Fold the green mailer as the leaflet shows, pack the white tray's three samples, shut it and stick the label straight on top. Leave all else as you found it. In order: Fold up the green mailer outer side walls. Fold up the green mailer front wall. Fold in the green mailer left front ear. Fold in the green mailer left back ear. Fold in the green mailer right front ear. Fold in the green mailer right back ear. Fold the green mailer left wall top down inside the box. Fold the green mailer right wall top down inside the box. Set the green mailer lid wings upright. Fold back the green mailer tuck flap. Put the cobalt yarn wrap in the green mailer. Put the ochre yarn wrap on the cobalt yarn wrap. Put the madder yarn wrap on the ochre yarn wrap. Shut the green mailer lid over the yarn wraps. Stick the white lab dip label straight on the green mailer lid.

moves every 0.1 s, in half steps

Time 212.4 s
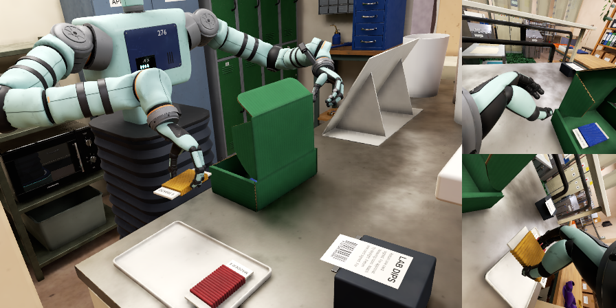C523 R469579419485597480580499440051t513507605i518571606m503571605e384536423 L557566492445562443427498568030t513482605i518439605m504440605e538553601

R498492612502488500500
R506494612502490500500
R521498607502496500500
R537502602502504500500
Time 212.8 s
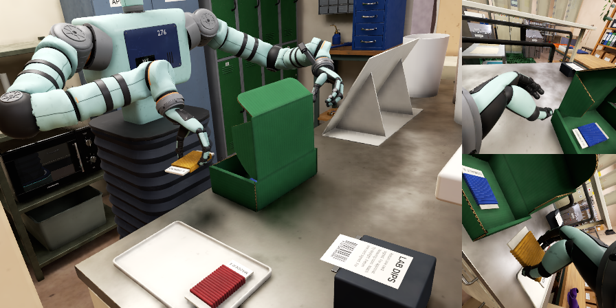C523 R472578443487597480584500445051t513507605i518571606m503571605e395541424 L557566492446562443427498568030t513482605i518439605m504440605e538553601

R555502592500512500500
R568504583500518502500
R575506576500522500500
R581508569500522498500
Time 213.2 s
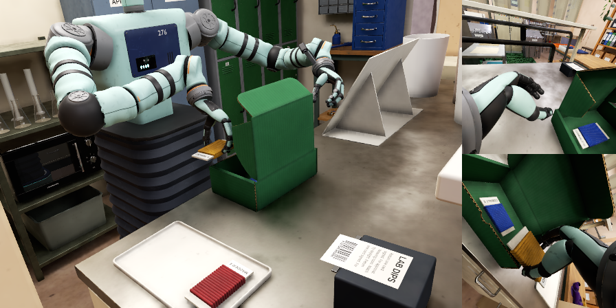C523 R487580461484597481576500435051t513507605i518571606m503571605e423544431 L557566492445562443427498568030t513482605i518439605m504440605e538553601

R587510552500518498500
R592516530500516498500
R584532502
R570552479502502498500
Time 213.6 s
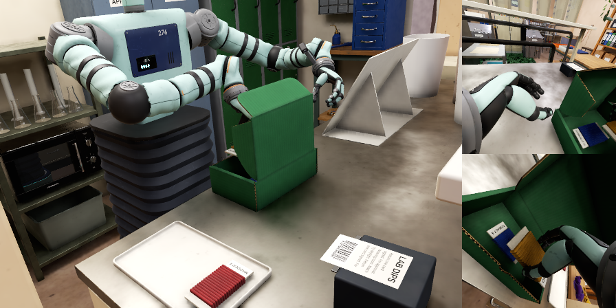C523 R507585468481597483568500426051t513507605i518571606m503571605e441545444 L557566492445562443427498568030t513482605i518439605m504440605e538553601

R542578476
R516590485
R502564492
R497530495
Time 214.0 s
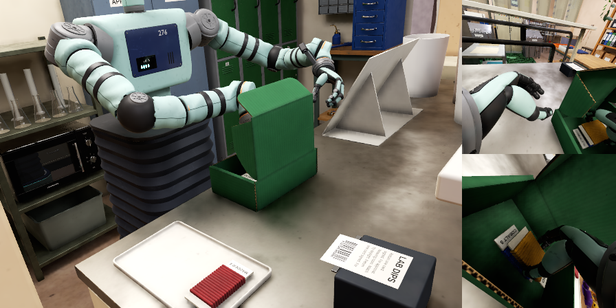C523 R513602465481597484568501426051t513507605i518571606m503571605e442551449 L557566492445562443427498568030t513482605i518439605m504440605e538553601

R496510499
hold
R496498499
hold
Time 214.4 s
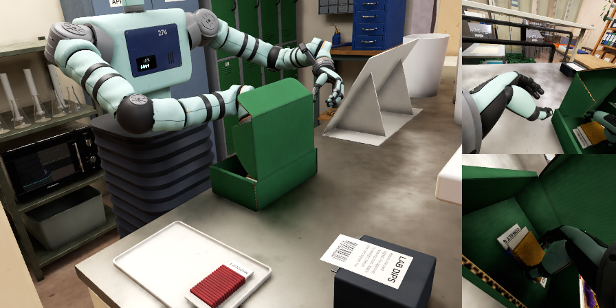C523 R513603465482597484568500427051t513507605i518571606m503571605e441552449 L557566492445562443427498568030t513482605i518439605m504440605e538553601

hold
hold
R497496497
hold
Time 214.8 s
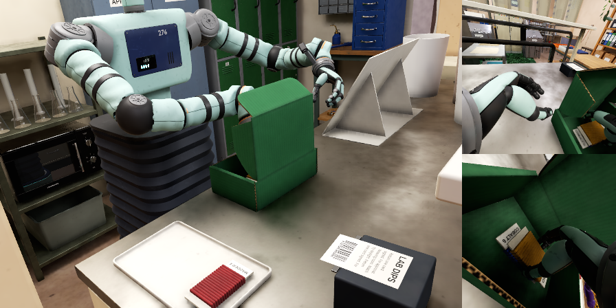C523 R513604464482597484568500427051t513507605i518571606m503571605e441552449 L557566492445562443427498568030t513482605i518439605m504440605e538553601

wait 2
Rt500507500i499496500m500497500
Rt500499500i500499500m500499500
Ri500501500m500501500
Rt500499500i500502500m500502500
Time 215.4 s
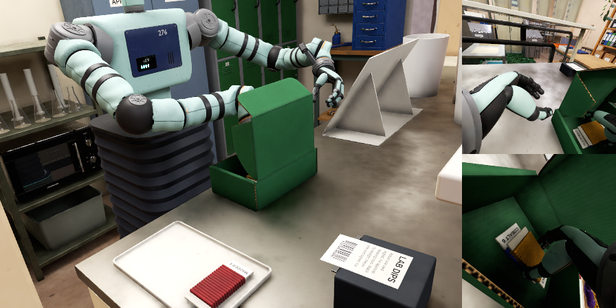C523 R513603464482597484568500427054t513505605i518571606m503571605e441552449 L557566492445562443427498568030t513482605i518439605m504440605e538553601

Rt500499500i500503500m500503500
Rt500498500i500503500m500503500
Rt500495500i500505500m500505500
Rt500496500
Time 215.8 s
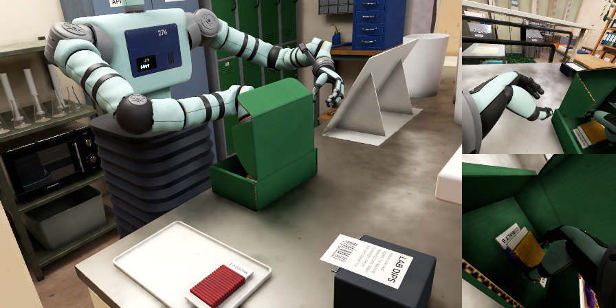C523 R513603464482597484568500427060t513503605i518575606m503575605e441552449 L557566492445562443427498568030t513482605i518439605m504440605e538553601

hold
hold
R496474501
R493430503e505474485
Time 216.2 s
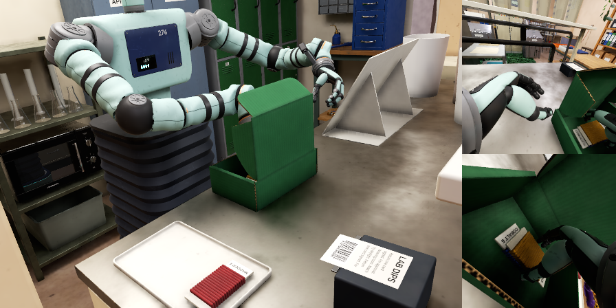C523 R513601464482597484568500427065t513500605i518578606m503578605e441552449 L557566492445562443427498568030t513482605i518439605m504440605e538553601

R475408503i500501500m500501500e499468475
R448414505e485474468
R426430502
R409450496e464458449
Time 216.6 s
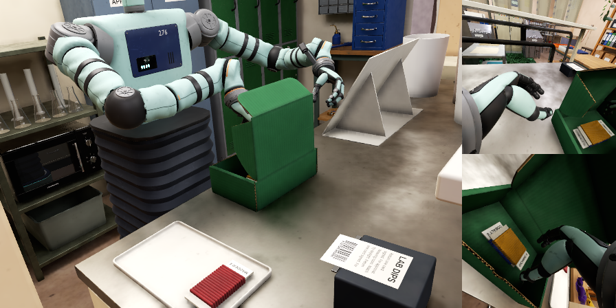C523 R503584465483597484568500427066t513500605i518579606m503579605e437546441 L557566492445561443427498568030t513482605i518439605m504440605e538553601

R401466482t500499500e454444441
R404476462
R414484442
R424490428
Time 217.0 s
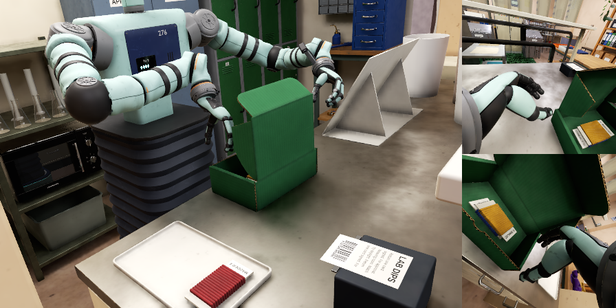C523 R483578458483597484568500427067t513499605i518579606m503579605e422537429 L557566492445561443427498568030t513482605i518439605m504440605e538553601

R433494416500500502500i500501500m500501500e392510468
R445496408e393510476
R458500405
R473502400
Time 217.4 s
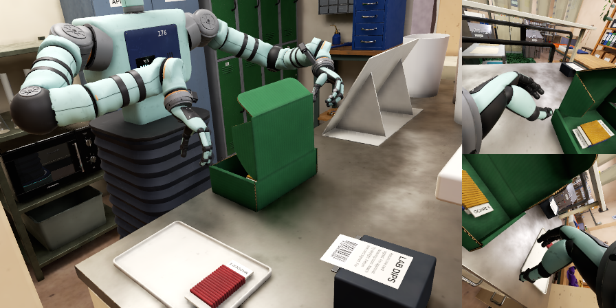C523 R471578438483597484569500427068t513499605i518580606m503579605e399538423 L557566492446562443427498568030t513482605i518439605m504440605e539553601

R492502398t500499500
R508504397
R518504400
R524504401
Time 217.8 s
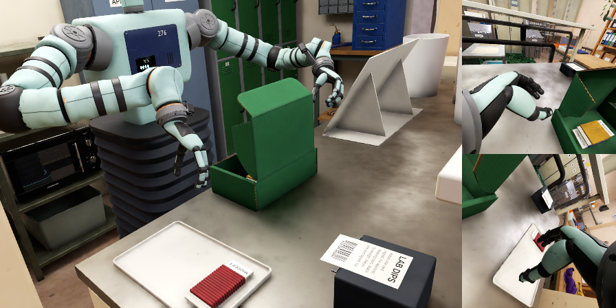C523 R472579415482597484568501427069t513498605i518580606m503579605e391536422 L557566492446562443427498568030t513482605i518439605m504440605e539553601

R526506401i500501500m500501500
R528506402498498498500
R529504404
R527504404
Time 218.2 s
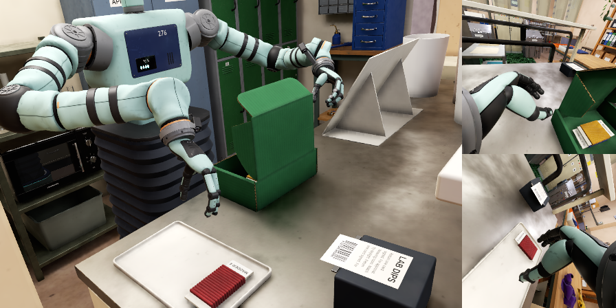C523 R478581393482597484569501427070t513498605i518581606m503580605e395537422 L557566492446562443427498568030t513482605i518439605m504440605e539553601

R530506402
R530506402
R522502427
R511500470
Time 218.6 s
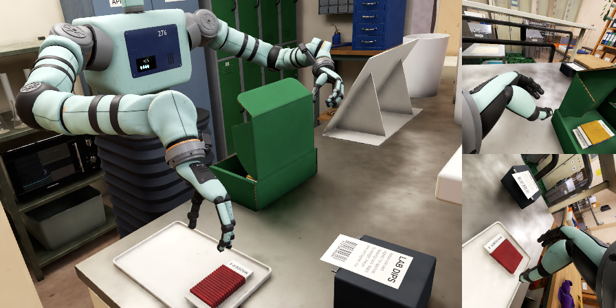C523 R483583372482597484569501428070t513498605i518581606m503580605e406536423 L557566492446562443427498568030t513482605i518439605m504440605e539553601

R503498497
R499496504498500500500
hold
R500518502t500501500
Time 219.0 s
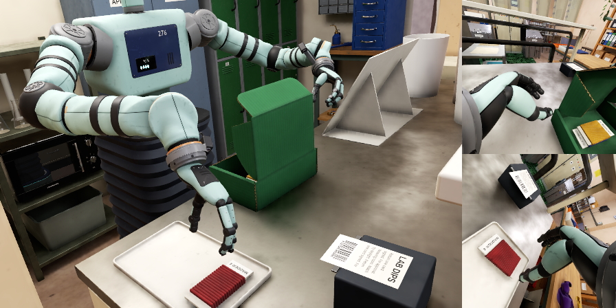C523 R484583372482597483569500428070t513498605i518581606m503580605e406536423 L557566492446562443427498568030t513482605i518439605m504440605e539553601

R500556500500498500500t500506501i500497501m500498500
R500580498500496500500t500501500i500501500m501500500
R500586500t500504500i500498500m500498500
R498570502t500508500i500495500m500497500
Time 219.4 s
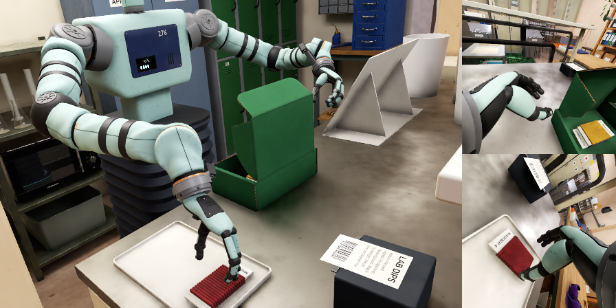C523 R484599371482597483570501429066t513501605i518580606m503579605e409543426 L557566492446562443427498568030t513482605i518439605m504440605e539553601

R497540503t500512501i500491501m500495500
R497520503t500497500i500502500m500501500
R497514503t500492499i500504499
R498512502t500489499
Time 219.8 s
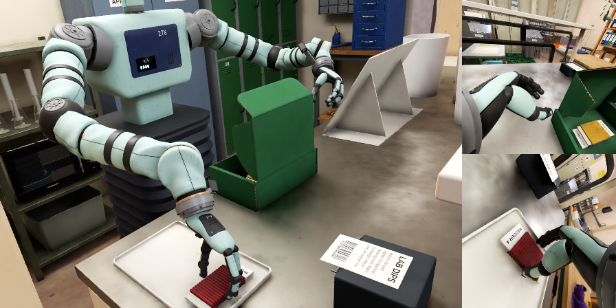C523 R484606371482597483570500429061t513504605i518577606m503578605e411546428 L557566492446562443427498568030t513482605i518439605m504440605e539553601

Rt500494499i500502499
Rt500498500
Rt500502500i500497500m500497500
Rt500508500i500491500m500492500
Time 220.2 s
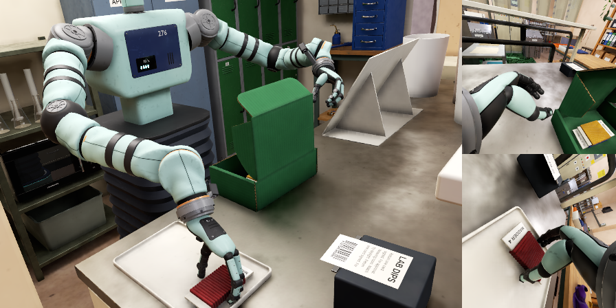C523 R484607371482597483570500429067t513499605i518579605m503579605e411547428 L557566492445562443427498568030t513482605i518439605m504440605e539553601

Rt500511500i500488500m500488500
Rt500511500i500489500m500489500
Rt500501500i500499500m500495500
Rt500504500i500498500m500500499
Rt500510500i500495500m500499499
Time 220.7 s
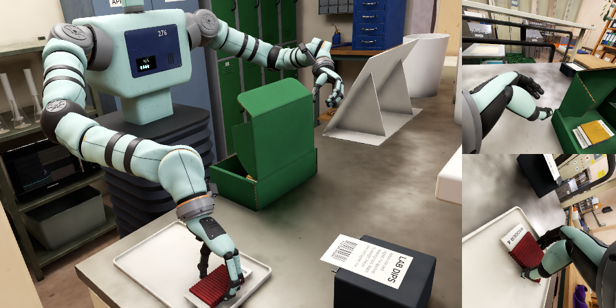C523 R484607371483597483570500429053t513504605i518570605m503570606e411547428 L557566492446562443427498568030t513482605i518439605m504440605e539553601

Rt501516499i500492499m500497499
R498494502t501514499e504492499
R498484502t501514499i499490499m500494499
R498468502
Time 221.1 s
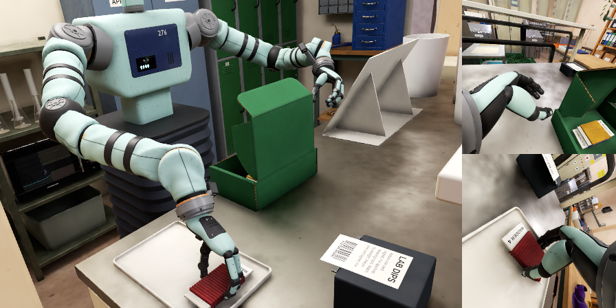C523 R484606371483597483570500429051t513506605i518570605m503571605e411545428 L557566492446562443427498568030t513482605i518439605m504440605e538553601

R498436502
R498412502
R498436502
R498476502
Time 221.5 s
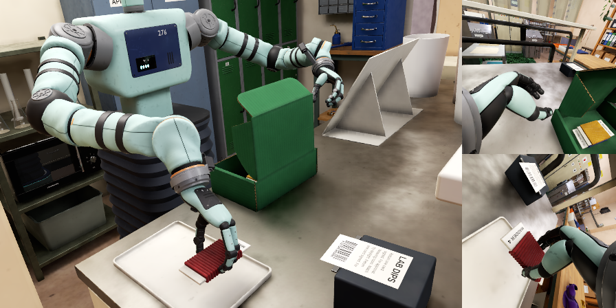C523 R484592371483597483570500429051t513506605i517570605m503570605e407540425 L557566492445562443427498568030t513482605i518439605m504440605e538553601

hold
hold
hold
hold
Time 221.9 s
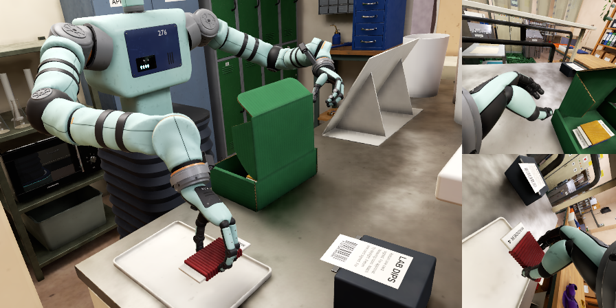C523 R484592371483597483570500429051t513506605i517570605m503570605e408540425 L557566492445562443427498568030t513482605i518439605m504440605e538553601

R499496504
hold
hold
hold
R486472534500496500500
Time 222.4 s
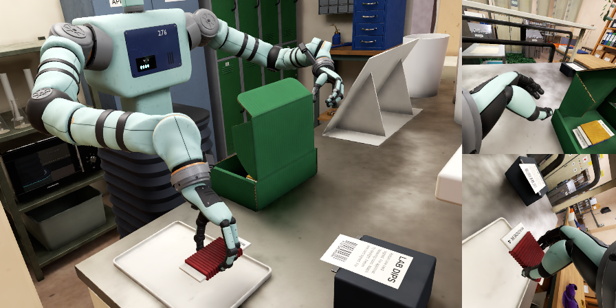C523 R484592371483597483570500429051t513506605i517570605m503570605e408540425 L557566492446562443427498568030t513482605i518439605m504440605e538553601

R476450571500492500500
R472456592500492500500t500514499
R475470603502492500500e455488492
R479478606502492500500
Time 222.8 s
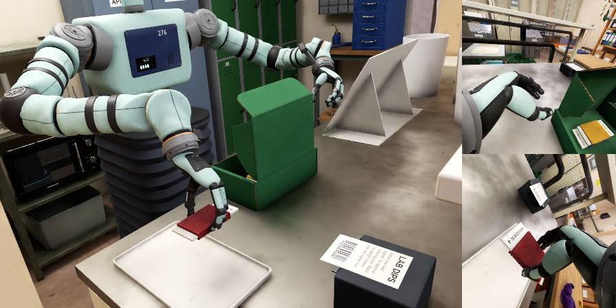C523 R480583390484597481575499433051t513506605i517569605m503570605e395537423 L557566492446562443427498568030t513482605i518439605m504440605e538553601

R481482606502492500500
R478484608502492502500
R474486607502492502500
R470490606502492500500
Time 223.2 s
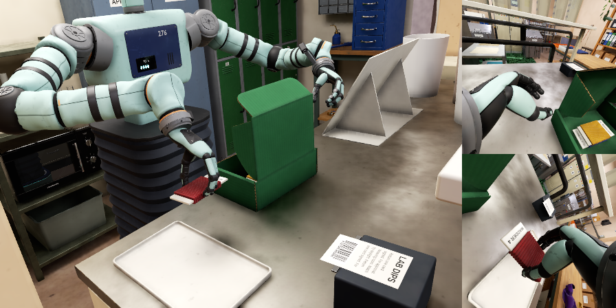C523 R476580413485597480578499438051t513506605i517569605m503570605e390537423 L557566492445562443427498568030t513482605i518439605m504440605e539553601

R467494605502492500500
R469498606502492502500
R475500605
R496502603502500502500
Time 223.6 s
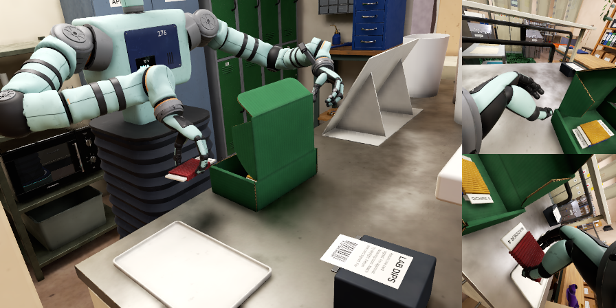C523 R470580436486597479582499442051t513506605i517569605m503570605e390539423 L557566492446562443427498568030t513482605i518439605m504440605e539553601

R523502601502504500500
R549502593502510500500
R568500583502516502500
R577498576500516502500
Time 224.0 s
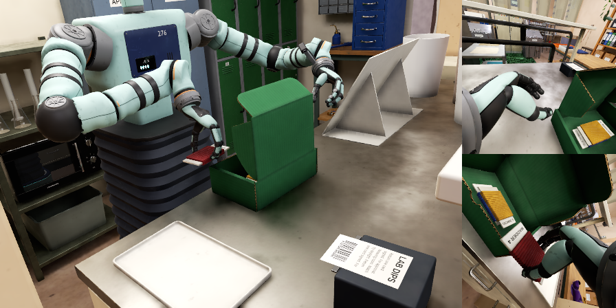C523 R480581455484597481577500436051t513506605i517569605m503570605e414545428 L557566492446562443427498568030t513482605i518439605m504440605e539553601

R581498571500516500500
R585502560500516498500
R589506542500512498500
R590518512502508498500
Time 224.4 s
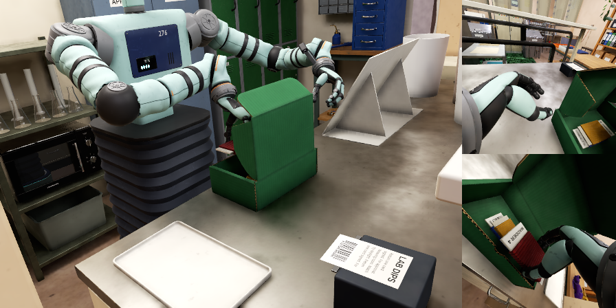C523 R500582468481597483569500428051t513506605i517569605m503570605e438543440 L557566492445562443427498568030t513482605i518439605m504440605e539553601

R583534486
R554562477501500496500t499514499i500491499m501495500
R523582480
R505562489
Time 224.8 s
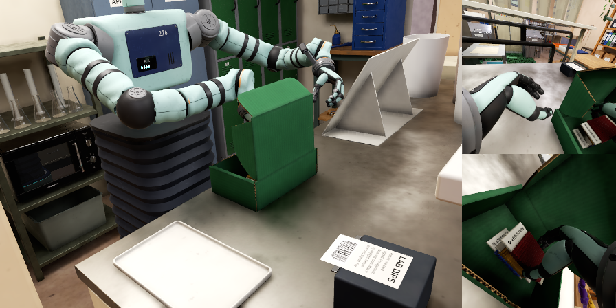C523 R513595465481597484567501426051t512506604i518569605m504570605e443549448 L557566492445562443427498568030t513482605i518439605m504440605e539553601

R499532496
R496510499
hold
hold
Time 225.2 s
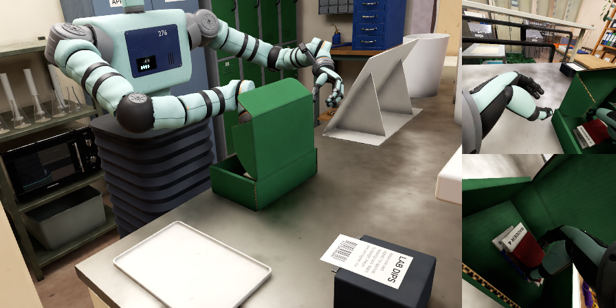C523 R513600465482597484568500427051t511506604i518569605m504570606e442551449 L557566492446562443427498568030t513482605i518439605m504440605e539553601

Rt502515499m500495499
hold
R496498499
Rt501507500i500496500m500498500
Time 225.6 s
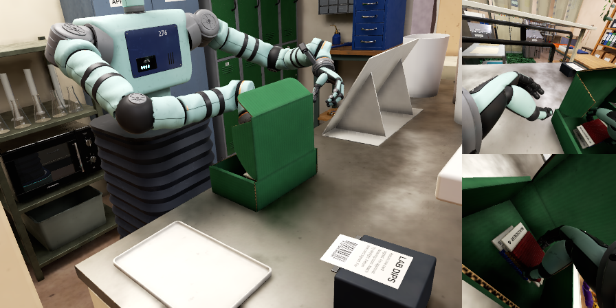C523 R513600464482597484568500427051t512506604i518569605m504570605e442551448 L557566492445562443427498568030t513482605i518439605m504440605e539553601

Rt499500500i500499500m500500501
Rt499499500i500501500m500501500
Rt499499500i500502500m500502500
Rt500498500i500502500m500503500
Rt500498500i500503500m500503500
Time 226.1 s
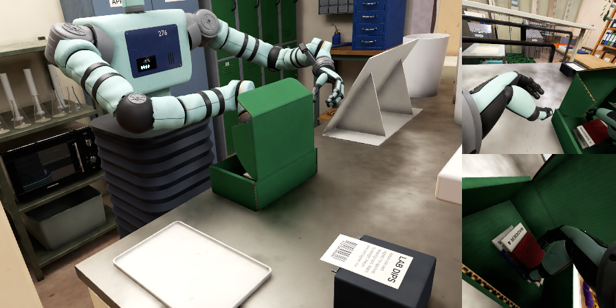C523 R513600465482597484568500427056t511504604i518572605m504573606e442551448 L557566492445562443427498568030t513482605i518439605m504440605e539553601

Rt500495500i500507500m500506500
Rt501497500
hold
Rt501500500
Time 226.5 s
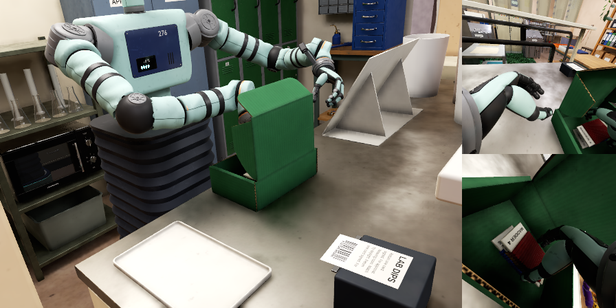C523 R513600464482597484568500427065t512500604i518578605m504578606e442551448 L557566492445562443427498568030t513482605i518439605m504440605e539553601

R496474501t501502500i500498500m500500499
R491430504500500498500t501507501i500495501m500498500
R470412508508500493500t500504500i500497500m500497500e486474470
R439422509516500485500t500504500i500497500m500498500
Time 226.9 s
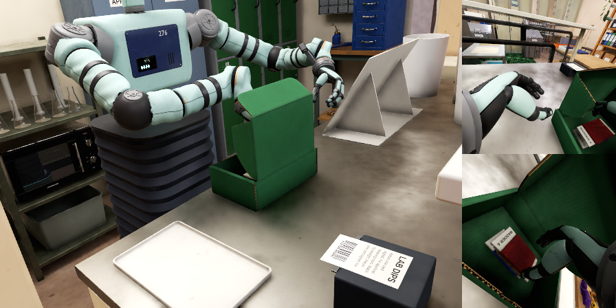C523 R511588466485598486568500427059t513504605i518575606m504577605e440548445 L557566492445561443427498568030t513482605i518439605m504440605e539553601

R420442503521500478500t500499500i500500499m500498500
R412460491524502477500t500501500i500499500
R413470475526502477500t500506500i500496500m500497500
R421478458526500475500t500500499i500499500m500500499
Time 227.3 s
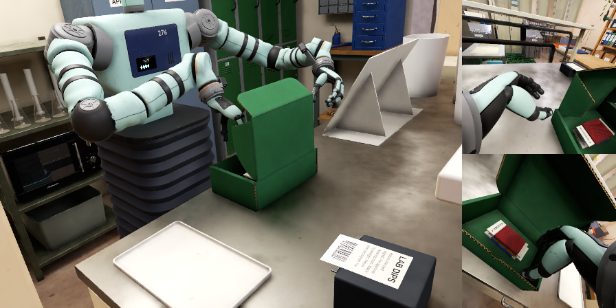C523 R494579464503600503568500426055t513506605i518573605m504575605e420549433 L557566492445562443427498568030t513482605i518439605m504440605e538553601

R428480445526500475500t500503500i500496500m500498500
R433482432528500475500i500498500m500498500
R443484426526500475500t500503500i500497500m500495500
R456482423524500475500m500499500
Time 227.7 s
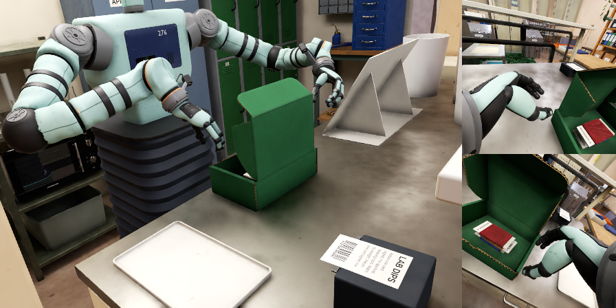C523 R480575451523595523568501427049t513509605i518570605m504572605e388549427 L557566492445562443427498568030t513482605i518439605m504440605e538553601

R471482418526500475500t500507500i500495500m500498500
R490484414526502475500t500502500i500498500m500496500
R507484411524502473500t500503500i500497500m500498500
R520484410524500473500m500498500e484508509
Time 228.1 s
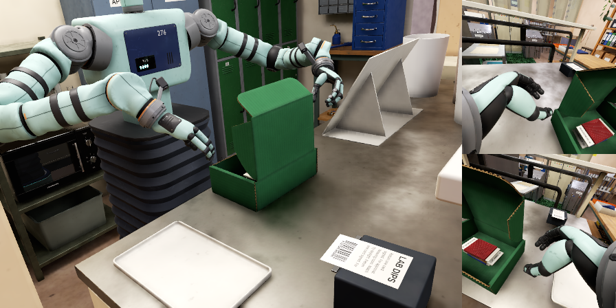C523 R478571433540582540568502427042t513513605i518567605m504568605e370545429 L557566492446562443427498568030t513482605i518439605m504440605e538553601

R519488431519500480500e501512504
R509494469508502490500t500506500i500496500m500497500e503510503
R501496496t500501500i500499500m500499500e502504500
Rt500499500i500501500m500498500
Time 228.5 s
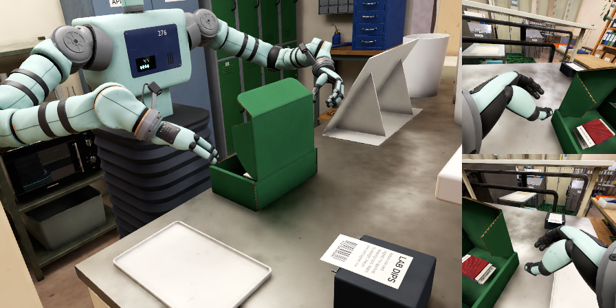C523 R481570424548575547568502427036t513516605i518564605m504567605e370546429 L557566491446562443427498568030t513482605i518439605m504440605e539553601

Ri500502500
hold
hold
R500500502
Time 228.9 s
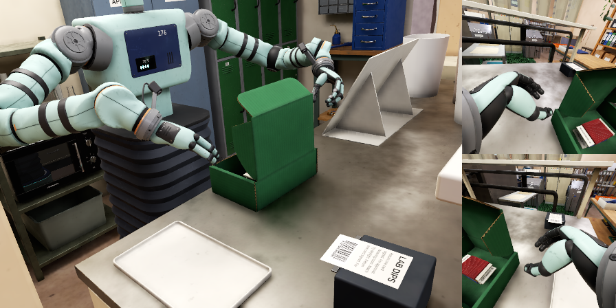C523 R481570424548575546568502427039t513513605i518565605m504566605e370546429 L557566492446562443427498568030t513482605i518439605m504440605e539553601

hold
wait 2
R496496499 L496496499 B500500501
R491496496500502498500 L493496492500502500500 B500501503
R483498492500504498500 L489498483 B500503507
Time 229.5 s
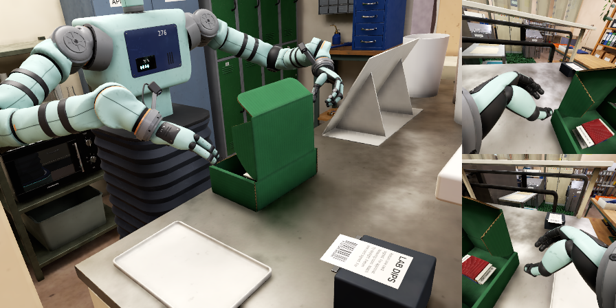C523 R481570424548574546568502427039t513513605i518565605m504566605e370546429 L556566491445562443427498568030t513482605i518439605m504440605e539553601

R476498489500504500500 L487498477500504500500 B500504510
R470496487500504500500 L486496472500506500500 B500505513
R465496484500506500500 L481498465500506500500 B500505516
R459496481500508500500 L478496460500506500500 B500506519
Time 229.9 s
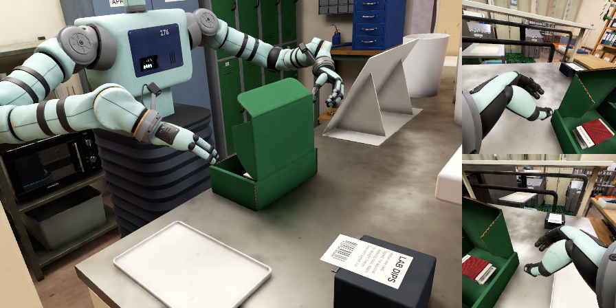C523 R480570424548574547568502427039t513513605i518565605m504566605e370543430 L557566491445562443427498568030t513482605i518439605m504440605e539554600

R454498478500508500500 L475496456500508500500 B499507520
R454498476500508500500 L473496453498508500500e501512451 B499508521
R454496478500508500500 L471496455498508500500 B500508522
R454496478500508502500 L475498456500508500500 B500507521
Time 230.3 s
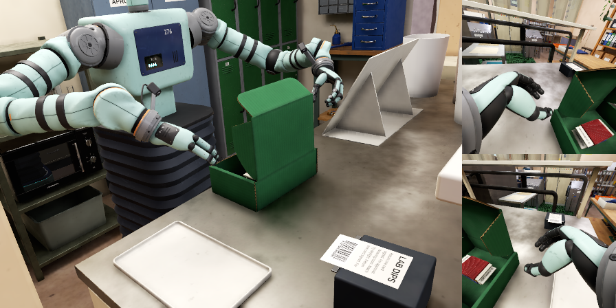C523 R480570424548574547568502427039t513513605i518565605m504566605e370538431 L556566491445561443427498568030t513482605i518439605m504440605e538556600

R456498478500508502500 L477498456500508500500 B500507520
R458498478500508500500 L476496458500508500500 B500507519
R463498482500506500500 L478496462500506500500 B500506517
R469498485500506500500 L482498469500504498500 B499505514
